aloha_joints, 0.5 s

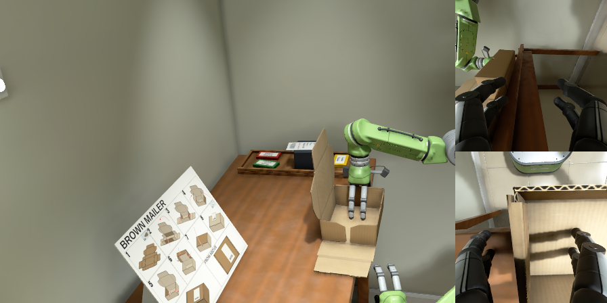R joints -12 1 57 51 55 -140 -23, 537 -99 788, 1 2 -100, 3 100 2, 126, tips 19 -74 146, 18 74 147, -18 74 147, -18 -74 146. L joints 39 7 24 31 129 -139 -69, 445 198 708, 27 -96 -6, -2 5 -100, 83, tips 18 49 146, 18 -49 146, -18 -49 146, -18 49 146. Torso joints 611. Base. Camera 374 1415 1638, 34 -86 -38, -94 -32 -12
[0.682, 0.114, 0.410, 0.538, 2.245, -2.431, -1.199, 0.66, 0.018, 0.049, 0.146, 0.018, -0.049, 0.146, -0.018, -0.049, 0.146, -0.018, 0.049, 0.146, -0.202, 0.025, 0.992, 0.894, 0.960, -2.443, -0.394, 1.00, 0.019, -0.074, 0.146, 0.018, 0.074, 0.147, -0.018, 0.074, 0.147, -0.018, -0.074, 0.146, 0.611, 0.000, 0.000, 0.000]

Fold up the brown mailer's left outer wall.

[0.613, -0.019, 0.595, 0.674, 2.286, -2.372, -1.039, 0.66, 0.018, 0.050, 0.146, 0.018, -0.050, 0.146, -0.018, -0.049, 0.146, -0.018, 0.049, 0.146, -0.211, 0.031, 0.964, 0.894, 0.927, -2.424, -0.398, 0.93, 0.018, -0.071, 0.148, 0.018, 0.070, 0.149, -0.018, 0.069, 0.149, -0.018, -0.073, 0.147, 0.611, 0.000, 0.000, 0.000]
